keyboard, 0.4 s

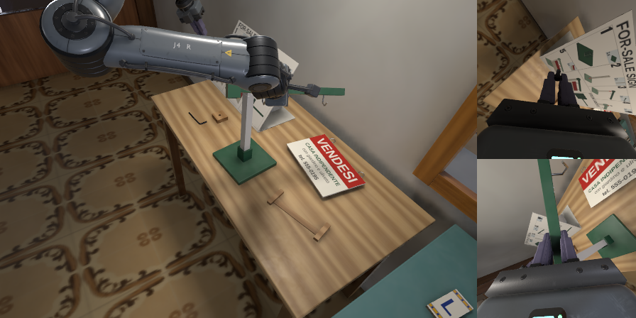R 134 451 673, 31 60 74, 1 77 -64, 20. L -136 540 1207, 40 90 16, 89 -34 -30, 12. Base. Camera 790, 2 74 68, 100 -3 0

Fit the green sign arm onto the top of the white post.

R> r37 w56 i12 q11 l3 x20 L> x12
